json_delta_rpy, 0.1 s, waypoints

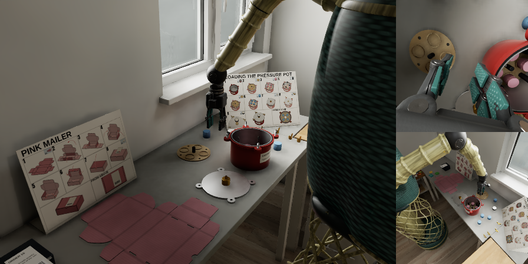R 812 -83 159, 0 -1 -100, -85 -53 0, 44. Base. Camera -343 756 810, 76 -49 -44, -54 -84 0

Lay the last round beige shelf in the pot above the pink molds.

{"arm": {"position": {"x": 45.1, "y": 54.0, "z": -11.1}, "rotation": {"roll": 0.0, "pitch": 0.0, "yaw": 5.9}}, "base": {"forward": 0.1, "left": 0.0, "turn_left": 0.0}}
